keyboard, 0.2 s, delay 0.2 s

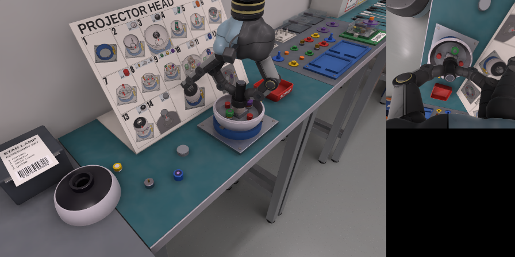R 93 342 505, 0 100 0, -88 0 48, 20, tips 0 -24 158, 30 125 157, 0 19 160, -30 125 157. Camera 439, -3 66 75, 100 4 0

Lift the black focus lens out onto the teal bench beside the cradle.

> s1 q18 l1 x16 thumb 0 1 0 index 0 -6 4 middle 0 -1 0 ring 0 -3 3
